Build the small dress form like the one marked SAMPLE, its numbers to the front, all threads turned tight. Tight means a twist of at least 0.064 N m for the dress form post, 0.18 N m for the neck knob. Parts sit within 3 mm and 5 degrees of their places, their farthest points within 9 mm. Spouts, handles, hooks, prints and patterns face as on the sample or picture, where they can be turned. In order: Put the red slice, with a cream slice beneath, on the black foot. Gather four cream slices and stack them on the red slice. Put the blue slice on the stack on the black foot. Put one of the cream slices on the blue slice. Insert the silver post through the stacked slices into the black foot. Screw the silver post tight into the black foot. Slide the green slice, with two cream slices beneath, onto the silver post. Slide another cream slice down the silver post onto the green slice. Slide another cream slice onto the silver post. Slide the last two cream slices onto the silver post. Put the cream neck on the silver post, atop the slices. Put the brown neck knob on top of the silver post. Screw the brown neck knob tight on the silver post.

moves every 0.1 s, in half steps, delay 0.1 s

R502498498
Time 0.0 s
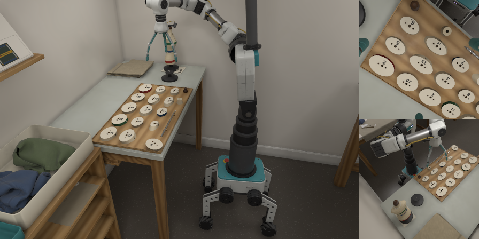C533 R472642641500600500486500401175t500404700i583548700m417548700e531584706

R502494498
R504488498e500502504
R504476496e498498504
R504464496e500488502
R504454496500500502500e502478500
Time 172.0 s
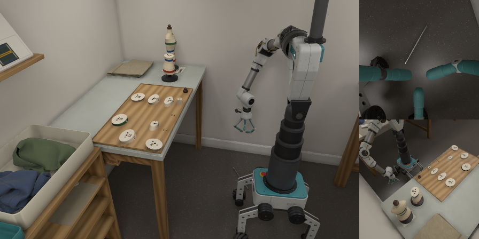C533 R611806668500600500595500530023t500482667i516509668m484509667e638651691

R502552498e500556502
R502550498e500554502
R502550498e500556502
R500550498e498554502
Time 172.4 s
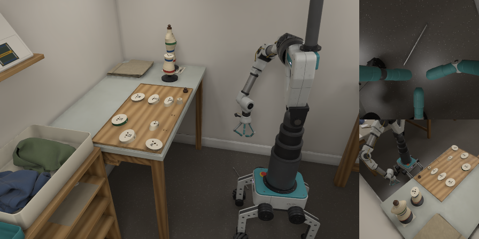C533 R611816668501600500595499530023t500482667i516509668m484509667e638662691

R502550498e498556502
R502550498e498554502
R500550498e500554502
R500546498e500552504
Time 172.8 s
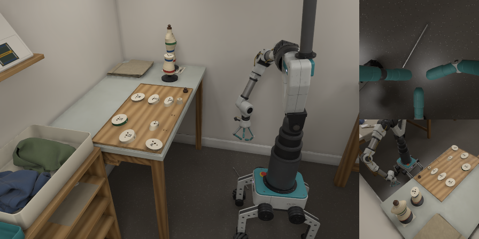C533 R611824668501600500595499530023t500482667i516509668m484509667e638671692

R498540498500500502500e502548506
R498532498e503538508
R498522498e504530504
R498512498e506522500
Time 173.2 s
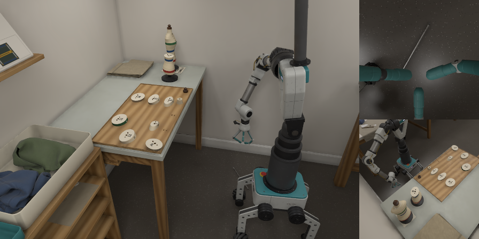C533 R611831668501600500595499530023t500482667i516509668m484509667e638677693

R498502498
hold
hold
hold
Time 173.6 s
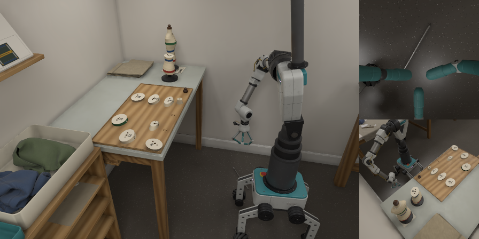C533 R610832668500600500595500530023t500482667i516509668m484509667e639678693

hold
R504504498
R506514498e504520498
R508528495e506534498
R508542495e506548498
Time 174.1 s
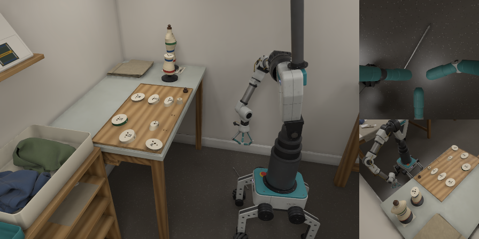C533 R611834668501600500595500530023t500482667i516509668m484509667e640680693

R506554496e504558496
R506560498502500498500e500564496
R506560498e498564498
R504560498e494562500
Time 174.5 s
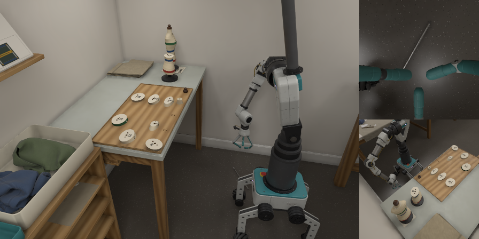C533 R612844668501600500595499530023t500482667i516509668m484509667e640690692

R506556500500500500500e494560500
R502552500e492554503
R502550500e492554503
R502552498e492554503
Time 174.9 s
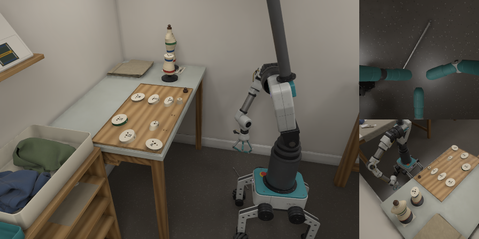C533 R612853668502600500595498530023t500482667i516509668m484509667e639699693

R502552498e492556503
R502554498e492558501
R502552500e492556501
R500552500e492556499
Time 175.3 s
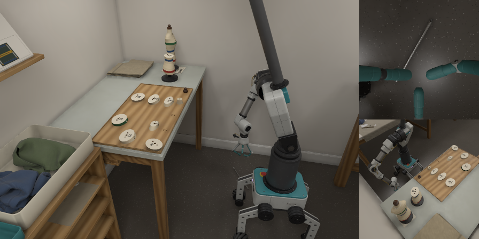C533 R612863668502600500595498530023t500482667i516509668m484509667e638707693

R500548498e494552498
R498546498e494552498
R496544498e496550498
R494544498500500502500e498550498
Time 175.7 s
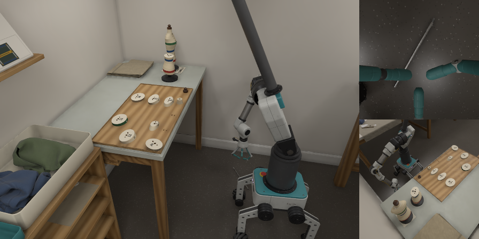C533 R612871668502600500595498530023t500482667i516509668m484509667e637715693

R494536500e498542502
R492524501502500504500e502532500
R492510501e506516500
R494500500e506508498
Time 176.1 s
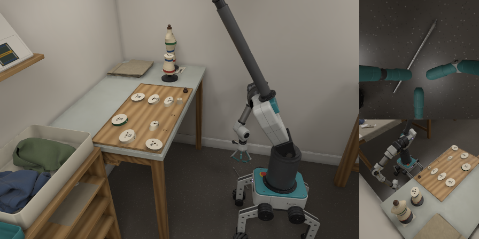C533 R611876668501600500595499530023t500482667i516509668m484509667e637720693

hold
R502500498500500500500
hold
hold
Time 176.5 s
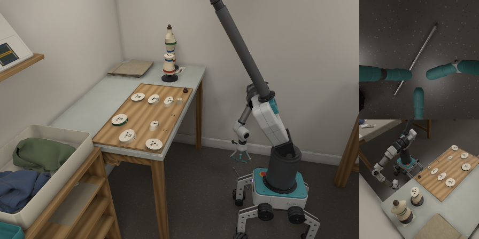C533 R610876668500600500595500530023t500482667i516509668m484509667e638721693

R504520500
R504544500
R504566500
R502576502
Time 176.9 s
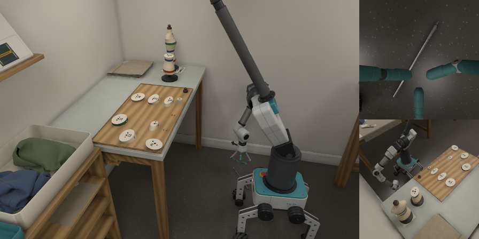C533 R610882668500600500595500530023t500482667i516509668m484509667e638726691

R504580500
R504582502
R504582502
R504582502
